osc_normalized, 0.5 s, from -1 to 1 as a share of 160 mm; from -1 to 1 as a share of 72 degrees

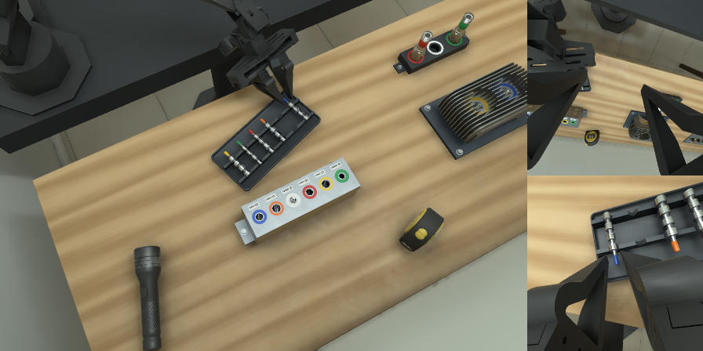R 369 -54 24, 62 19 -76, 32 -95 3, 17. L 287 43 208, 1 2 -100, 0 100 2, 66. Camera 731 -288 747, -30 16 -94, 46 89 1

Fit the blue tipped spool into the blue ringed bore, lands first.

[-0.012, -0.011, -0.033, -0.007, 0.004, 0.008, 0.50, 0.000, 0.000, 0.000, 0.000, 0.000, 0.000, -1.00]
